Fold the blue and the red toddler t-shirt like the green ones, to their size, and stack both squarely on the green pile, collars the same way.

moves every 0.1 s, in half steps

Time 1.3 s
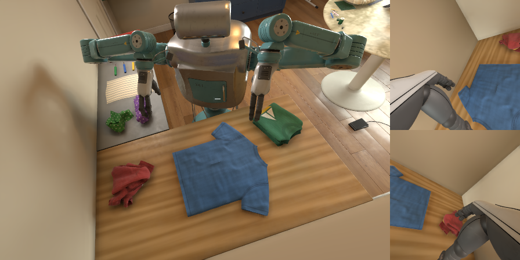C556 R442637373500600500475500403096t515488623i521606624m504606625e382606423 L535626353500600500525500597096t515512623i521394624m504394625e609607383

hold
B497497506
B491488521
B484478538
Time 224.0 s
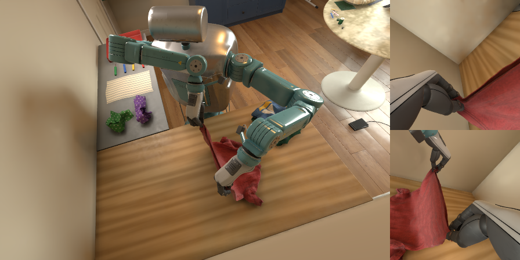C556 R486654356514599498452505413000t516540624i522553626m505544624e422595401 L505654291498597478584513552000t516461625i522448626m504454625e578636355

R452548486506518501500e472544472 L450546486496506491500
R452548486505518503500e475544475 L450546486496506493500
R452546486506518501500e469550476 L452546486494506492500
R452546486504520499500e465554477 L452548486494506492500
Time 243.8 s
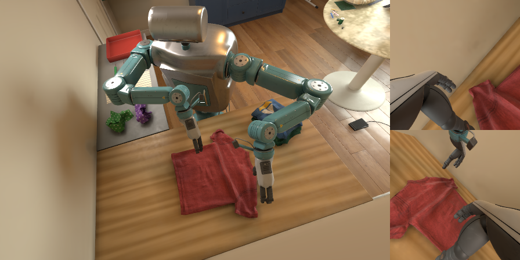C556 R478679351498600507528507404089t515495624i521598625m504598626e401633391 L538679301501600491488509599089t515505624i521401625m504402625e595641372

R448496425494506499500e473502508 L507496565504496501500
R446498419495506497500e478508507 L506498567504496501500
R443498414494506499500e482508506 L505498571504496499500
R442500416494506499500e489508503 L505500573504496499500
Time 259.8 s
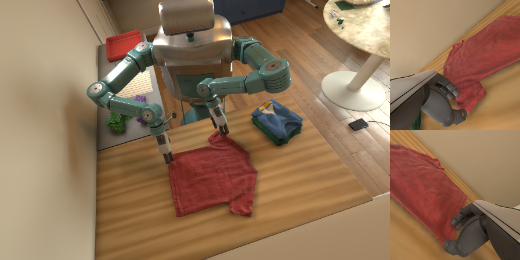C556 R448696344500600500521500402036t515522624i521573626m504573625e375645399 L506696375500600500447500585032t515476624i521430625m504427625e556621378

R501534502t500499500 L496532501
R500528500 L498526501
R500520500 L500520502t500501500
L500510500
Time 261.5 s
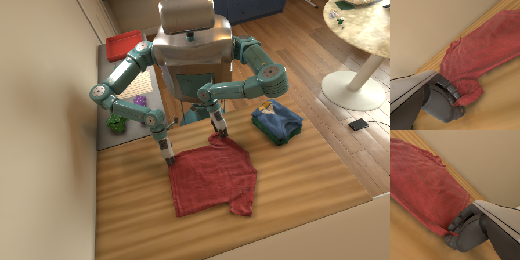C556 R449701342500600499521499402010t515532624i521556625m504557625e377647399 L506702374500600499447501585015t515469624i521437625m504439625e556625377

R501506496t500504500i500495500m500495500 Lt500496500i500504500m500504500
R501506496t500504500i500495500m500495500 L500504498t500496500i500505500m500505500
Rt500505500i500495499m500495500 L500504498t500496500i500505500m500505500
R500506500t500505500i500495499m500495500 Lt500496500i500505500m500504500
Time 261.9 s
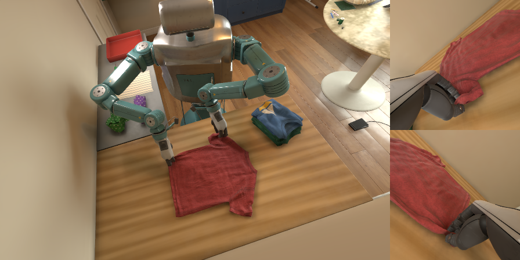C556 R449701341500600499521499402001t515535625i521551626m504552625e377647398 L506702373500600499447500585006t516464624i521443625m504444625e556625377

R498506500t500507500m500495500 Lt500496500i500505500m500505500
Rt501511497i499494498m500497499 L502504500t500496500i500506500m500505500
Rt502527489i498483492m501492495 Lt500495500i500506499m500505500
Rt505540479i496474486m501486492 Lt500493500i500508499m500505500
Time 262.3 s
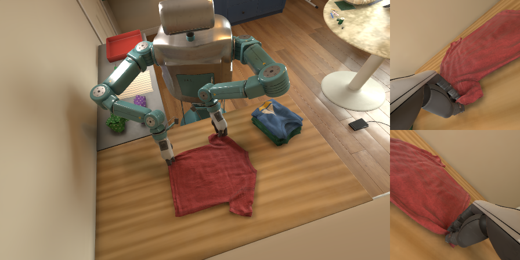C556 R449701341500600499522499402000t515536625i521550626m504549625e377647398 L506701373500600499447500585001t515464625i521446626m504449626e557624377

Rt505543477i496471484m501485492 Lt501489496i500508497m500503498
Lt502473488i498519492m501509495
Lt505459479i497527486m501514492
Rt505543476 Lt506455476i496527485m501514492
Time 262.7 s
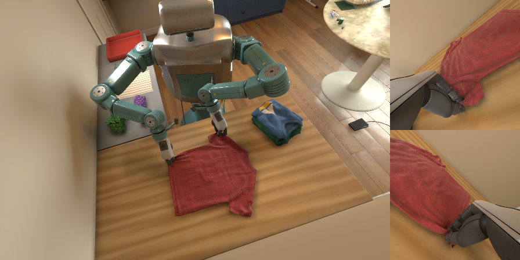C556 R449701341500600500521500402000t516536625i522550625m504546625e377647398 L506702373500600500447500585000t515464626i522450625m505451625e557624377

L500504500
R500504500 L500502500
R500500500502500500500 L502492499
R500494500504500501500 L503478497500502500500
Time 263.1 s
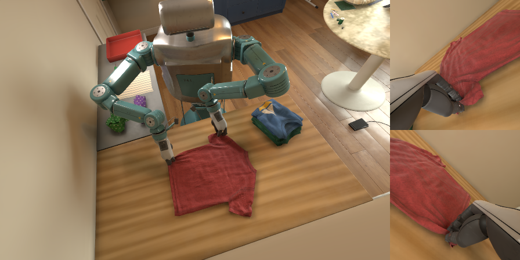C556 R449701341500600500521500402000t516536625i522550625m504546625e378647398 L506701373500600500447500585000t515463625i522449626m504452625e557624377

R500488500504500501500m501488493 L504464491500504500500i496529484
R500484498504500501500 L505456487500506500500
R501484494508500502500 L507454481504508501500e526464519
R502484492510500502500t504543476 L508456477507510504500
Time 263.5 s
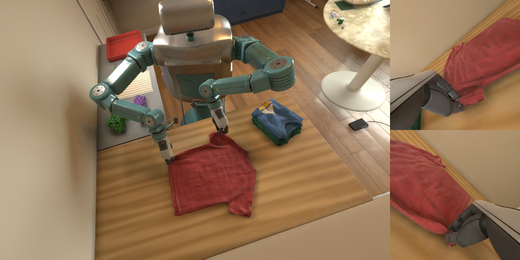C556 R449699340499600504521504402000t516536625i522550625m504545624e379645397 L507693371499600501450499587000t515463625i522449626m504452625e562618380

R502486490510500502500 L508458469509510504500
R502488490510500502500 L512462462509510504500
R503490488512500503500 L512468458509512504500
R503490486512500503500 L513476456509512506500
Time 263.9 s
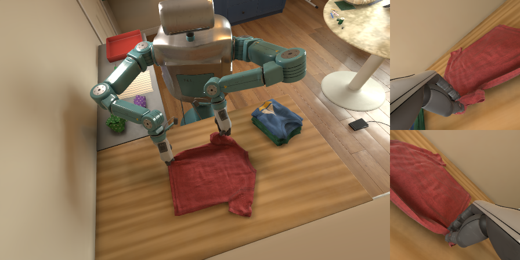C556 R449696339498599512521512403000t516536625i522550625m504545624e382643395 L509684363497600508458492590000t515463625i522449626m504452625e571615384

R503492486512500503500 L511484453511514505500
R503494486514500503500 L512488451513518505500
R504496484514500503500 L512490450513518505500
R504498483514500503500 L515494448513518505500
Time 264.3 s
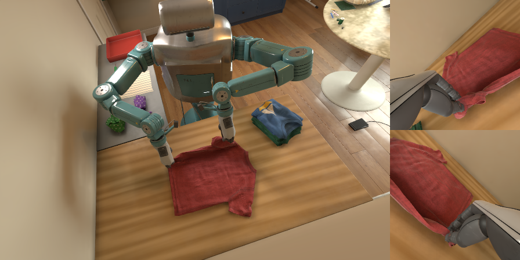C556 R450694336496598521521522405000t516536625i522550625m504545624e387641392 L512681353494598518469482593000t515463625i522449626m504452625e577617387

R504500483516500504500 L513500448515520506500t505457476
R502500482515500506500 L511504447517520504500e501512496
R502502482515500506500e537492484 L511514449517520504500e492512492
R504504484517500504500e541492485 L510522451517520504500
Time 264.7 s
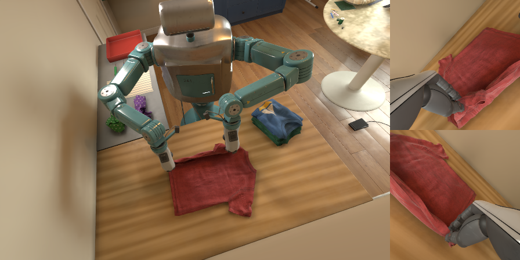C556 R450694333493595531520532407000t516537625i522550625m504545624e394640388 L514682344494596529481471594000t515462625i522449626m504452625e577619386

R504506484517500504500 L509528455518520502500
R503508486516500504500 L509530457518520502500
R503510486516500504500m501489493 L506534460518518502500
R505510489516500504500 L507536465516516502500
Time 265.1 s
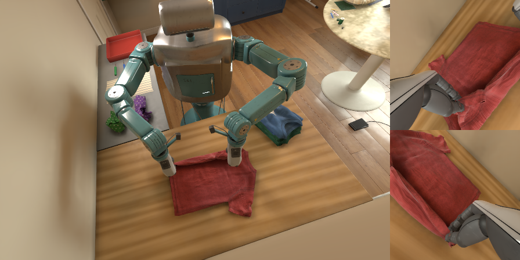C556 R451695330490589544519545413000t516537625i522550625m504545624e403640386 L516688334498590544496456590000t515462625i522449626m504452624e572625382

R504510493512500503500 L504532474512514501500
R501508494508500502500 L502524484506510499500
L502512492502504499500
R500500500502500500500
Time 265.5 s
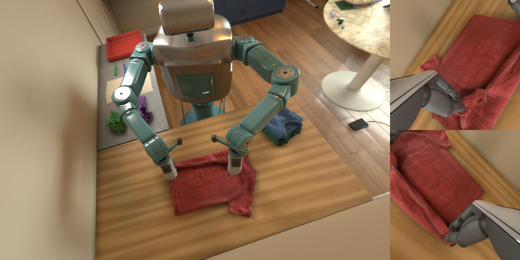C556 R451697329489586550518551416000t516537625i522550625m504545624e409641384 L516693330501587550503450587000t515462625i522449626m504452624e567629379

L500502500500500500500
R500500500
L500500500
hold
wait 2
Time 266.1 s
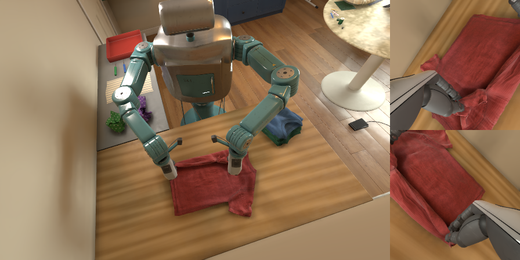C556 R451697329489586550518551416000t516537625i522550625m504545624e410641384 L516693330501587550503450587000t515462625i522449626m504452624e567630379

R500502500498500500500 L500506498498500500500
R500504500494500499500 L501514494
R500506502494500499500 L502518492496500501500
R500506502494500499500 L499514494496500501500
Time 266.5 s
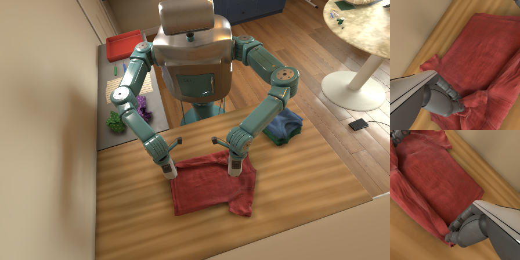C556 R451698329490588547519548414000t516537625i522550625m504545624e407642385 L517696329501588548503452588000t515462625i522449626m504452624e568631379

L501508496
R500502500498500500500 L500504500498500500500
hold
L500500500
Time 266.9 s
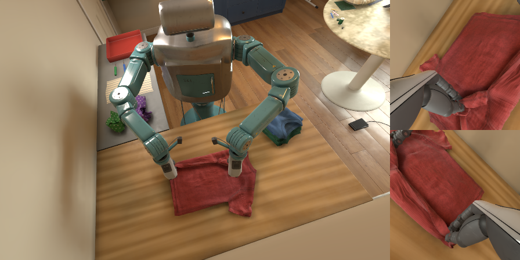C556 R451698329490588546519547414000t516537625i522550625m504545624e406642385 L517697328501588547503453588000t515462625i522449626m504452624e568631379

hold
Rt504543477i495472484 Lt505458477i496528485m501512493
R500498500t502531486i497483492m500498497 Lt503471486i498516492m501502497
R500498500498500500500t500505496i499504499m500514501 L500498500498500500500t500499497i499493499m500486500
R500498500496500499500t499487499i500519501m500524502 Lt500519499i500479500m499475501
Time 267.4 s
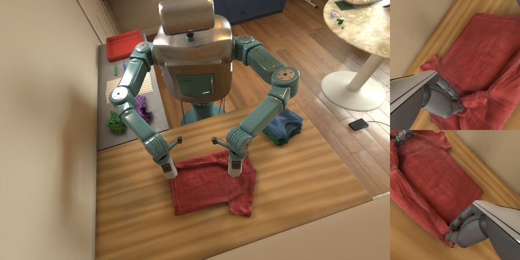C556 R451698329490589545519546413000t516538624i522553626m504553624e406642385 L517697328501589546503454589002t514461624i520444626m504444624e568631379

Rt499482499i499521500m500521501 L500498500498500501500t501525500i502475499m499473501
R498500500498500500500t499482501i499519499m500516500 L500500500496500501500t500523500i501479499
R500500500496500499500t500492500i499508499m500507500 Lt500509500i500491499m500493500
R500498500t500499500i500501499 L500498502498500500500i500498500
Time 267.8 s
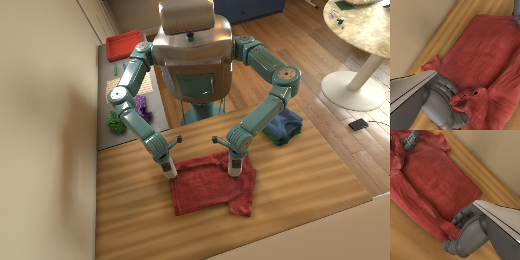C556 R451698329491590543519544412037t515521624i521573625m504572625e404642385 L517697328501590544503456590048t515485624i521421625m504422625e569631380

R500498500498500500500i500499500 L500498500498500500500
R500498500498500500500 L500498500496500499500t500499500
R500500502496500499500 Li500501500
hold
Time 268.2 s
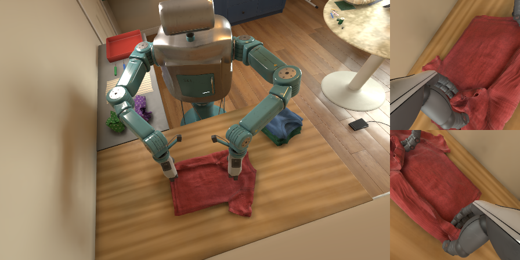C556 R451698329491591541519542411036t515522624i521572625m504572625e403642386 L517696328501591542503458590047t515484624i521422625m504422625e570630380

R500500500
hold
hold
R500500500496500499500 L500502500494502501500
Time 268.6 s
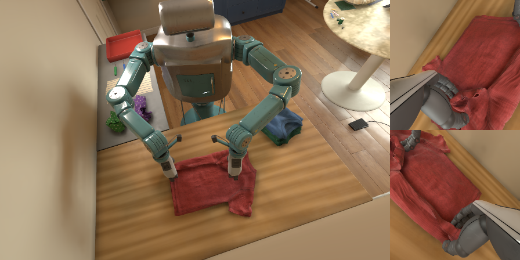C556 R451698329491591541519542411036t515522624i521572625m504572625e403642386 L517696328501591542503458591047t515484624i521422625m504422625e570630380

R500500502492500498500 L496504501489504501500
R500502502486500497500 L494506501483506502500e515492508
R500502502483500496500 L492506500479508501500
R500502502481500495500 L492506500477508501500
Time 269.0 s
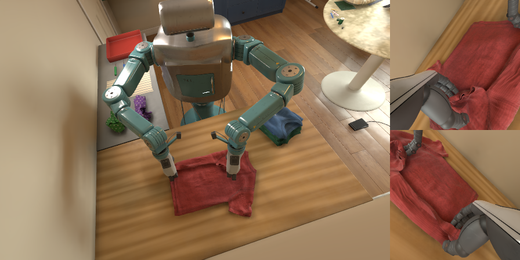C556 R451698329493595531520531407036t515522624i521572625m504572625e398642387 L515698328502595530508470595047t515484624i521422625m504422625e572629382

R500502500481500495500 L492506500477508501500
R500502498483500496500 L490504500479508501500
R500500498484500496500 L488502497483508502500
R500500492490500498500e491496502 L490500489489504501500
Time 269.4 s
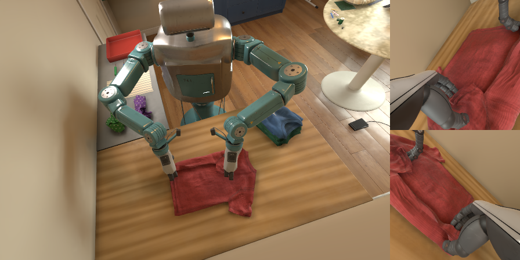C556 R452698328496598519521519404036t515522624i521572625m504572625e392643389 L513698327502599516513484598047t515484624i521422625m504422625e575630383

R503500486 L494502484496502501500
R505500481498500500500 L493500478498500501500
R506500477 L494500474
R506500477 L494500474498500500500
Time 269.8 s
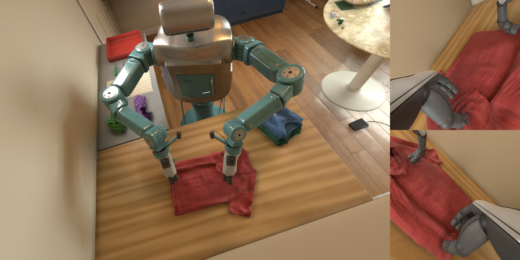C556 R453698324496598517521518404036t515522624i521572625m504572625e394643388 L512699322502599514513485598047t515484624i521422625m504422625e573631382

R505500479 L494502476
R505500481498500500500 L493500478
R505500481 L493498478
R505500479 L493498478
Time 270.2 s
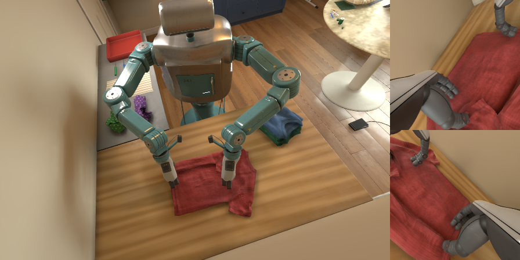C556 R453698319496599517521517404036t515522624i521572625m504572625e398643387 L510698317502599514514486598047t515484624i521422625m504422625e569632380

R507500479 L495500478e481496493
R504500484 L496500484
R502500490 L497498489
L498498493
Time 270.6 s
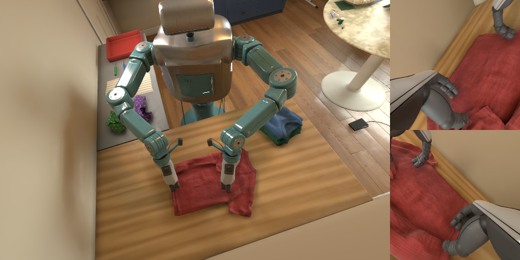C556 R454698316496599517521517404036t515522624i521572625m504572625e401643386 L509698314502599514514486598047t515484624i521422625m504422625e566631379

R500500498
hold
hold
R500478492496500499500 L504478493494500501500
R498454481490500498500 L508456485489500501500
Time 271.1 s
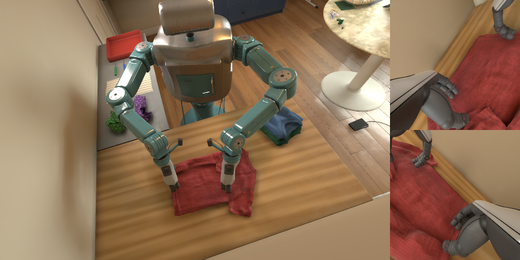C556 R454698316496599516521517404036t515522624i521572625m504572625e402643386 L509698314502599514514486598047t515484624i521422625m504422625e566631379

R493436469483500496500 L512436476483500502500
R487432460479500495500 L520432470479500503500
R483436453479500495500e496472501 L537434468476500504500
R478442447481500495500 L556442473477500503500
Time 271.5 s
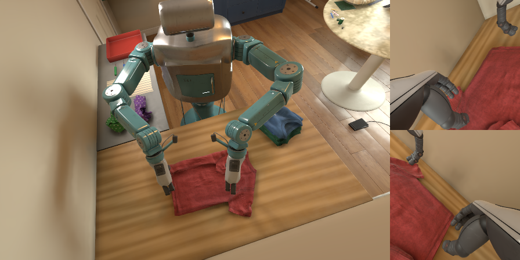C556 R452683307500600502521502402036t515522624i521572625m504572625e400638386 L514683307499600498514502599047t515484624i521422625m504422625e572627382

R471450443481500495500 L580450476477500503500
R467458440481502495500 L593460482477500503500e568494541
R471472450484502498500 L586474486481500502500e558496539
R480484464488500499500 L564484491487500501500
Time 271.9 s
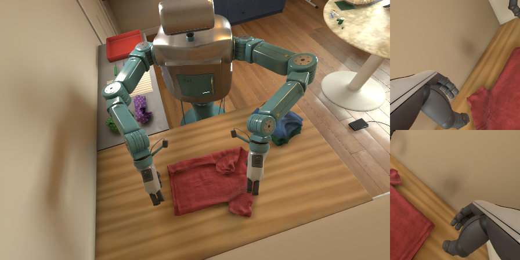C556 R446674295502599489521489403036t515522624i521572625m504572625e402636386 L531674302498598482514518597047t515484624i521422625m504422625e584625389

R488496481 L534494496
hold
R500500500
hold
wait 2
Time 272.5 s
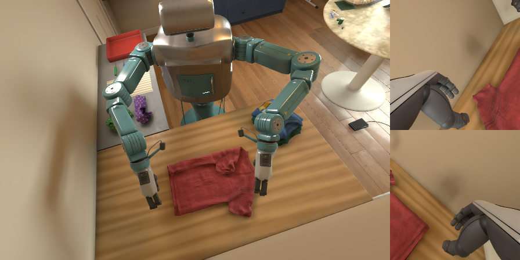C556 R444673293503599487521486403036t515522624i521572625m504572625e402636386 L536673301497598480513520597047t515484624i521422625m504422625e587626391

B504501502
B516505508
L501502496 B531509516
B542512521
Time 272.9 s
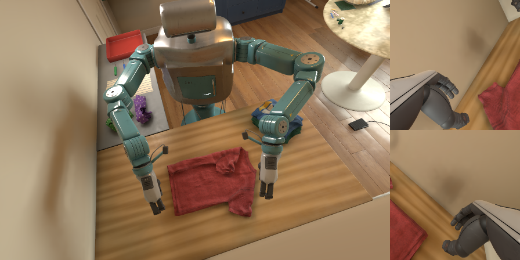C556 R450673285503599486523486404036t515522624i521572625m504572625e406636377 L541673296498598479511521597047t515484624i521422625m504422625e591626387

B544513522
B536511519
B521507512
hold
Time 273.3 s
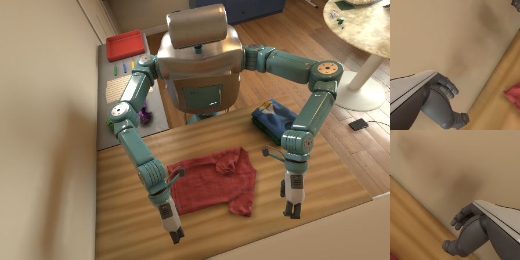C556 R466674267503599487529487405036t515522624i521572625m504572625e416636357 L556674283499598480506520598047t515484624i521422625m504422625e600626377

hold
hold
hold
hold
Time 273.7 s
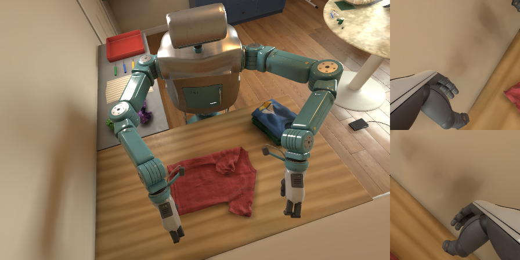C556 R465674268504599487529486405036t515522624i521572625m504572625e416636357 L556674284499598480506520598047t515484624i521422625m504422625e600626377

hold
hold
hold
R498502510502500500500 L480502497502502500500t500498500i500502500m500502500
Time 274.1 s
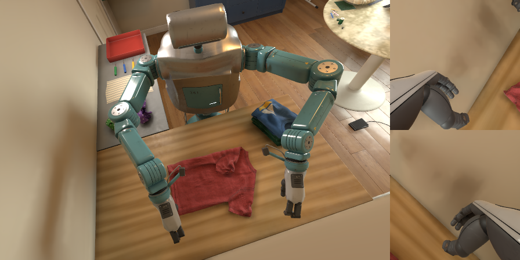C556 R465674268504599487529486405036t515522624i521572625m504572625e416636357 L555674284499598480506520598047t515484624i521422625m504422625e600626377

R493506521504502501500 L460506496504502499500t500495500i500504500m500505500
R488512532506504501500 L439512495509504498500i500504500m500505500
R487518538506504501500 L429518495511506499500t500499500i500500501m501500500
R488524538506504501500 L429524495510506500500t500491498i500506499m500503499
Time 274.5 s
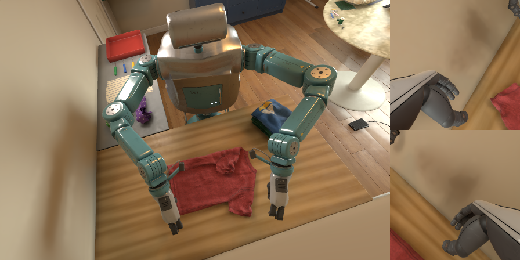C556 R463676275502599490526490404036t515522624i521572625m504572625e409636359 L542677283499599486509514599039t515480624i521425626m504426625e593626371

R489528534508504502500 L434528494510506500500t500499500i500502500m500501500e452502468
R492532531508504502500 L442532494511506499500t500495499i500505499m500503499
R493534527508504502500 L450534494511506499500t501487497i500510498m500505499
R493538521508504502500 L458538496511506499500t500502501i500499501m500500501
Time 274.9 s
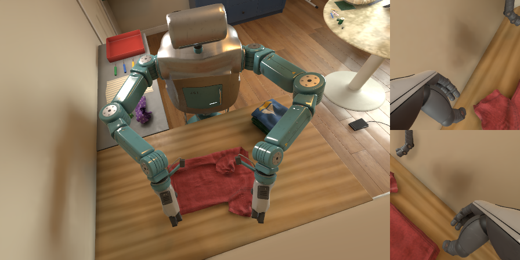C556 R461683282501600495523495403036t515522624i521572625m504572625e404639360 L530683282499600494514506599022t516470622i521435624m504431624e583627365

R494540517508504502500 L464540497508504500500i500496501
R497542512506502501500 L474542498508504500500i500494501
R498546508506502501500e502512500 L482544498508504500500m500499500
R499552506 L486552499
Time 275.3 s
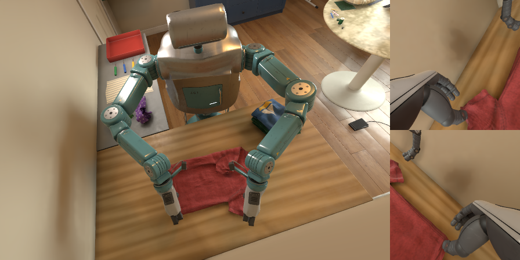C556 R460693284500600500522500402036t515522624i521572625m504572625e404642361 L525693282500600500517500599035t515478625i521428625m504428626e576632362

R499554504 L489556501
R500550502 L494548501
R500536500 L500536500e495512497
R502518500 L500520500
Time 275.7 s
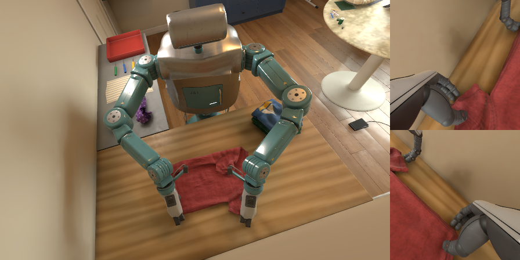C556 R460701285500600500522500402036t515522624i521572625m504572625e404647361 L524702282500600500517500599035t515478625i521428625m504428625e574637361

hold
R500506500
Rt501500501
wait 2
R500506502t501502500i500498500m500497500 L501504502t500496500i500503500m500503500
R499506506t501505500i500496500m500495500 L501504504t500494500i500505500m500505500
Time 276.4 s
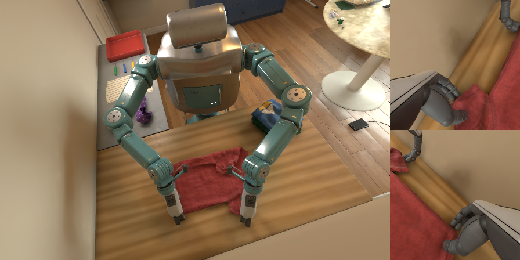C556 R460701285500600500522500402034t514523624i521572625m504572625e404647361 L524702282500600500517500599034t515477624i521429625m504429625e574636361

R498506508t501505500m500495500 L501504504i500505500m500505500
R497506505t501504500i500496500m500495500 L501504504t500495500i500505500m500505500
R499506506t501504500i500496500m500495500 L503504505t501495500i500505500m500505500
R499506506t501504500i500496500m500495500 Lt501495500i500505500m500505500
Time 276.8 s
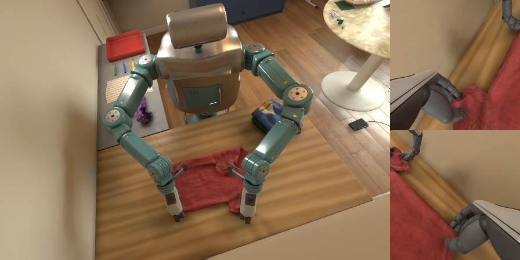C556 R460701286500600500522500402021t514529624i521566625m504564625e403647361 L524702284500600500517500599020t515472625i521436625m504436626e575636361

R497506505t501504500i500496500m500495500 L501504502t501495500i500505500m500505500
R497506505t501503500i500496500m500495500 L501504504t500495500i500505500m500505500
R499506506t501503500i500496500m500495500 L501506504t500494500i500505500m500506500
R499506506t500503500i500496500m500494500 L501506504t500494500i500506500m500506500
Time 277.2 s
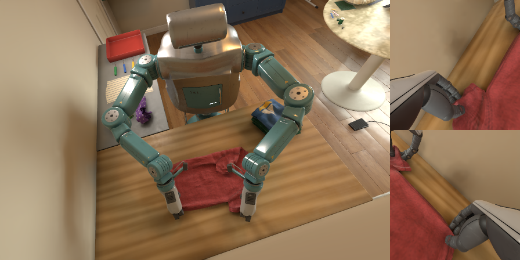C556 R460701288500600500522500402011t515533624i521561625m504558626e402647362 L524701285500600500517500599009t515467625i521442626m504443626e576636361

R499506506t500503500i500496500m500494499 L503506505t500494500i500506500m500506500
R499506506t500503500i500496500m500494499 L503506505t501493500i500506500m500506500
R498506508i500495500m500495500 L503506505t500493499i500506499m500506499
Rt501502501i500495500m500495500 L501506504t500492499i500507498m500507499
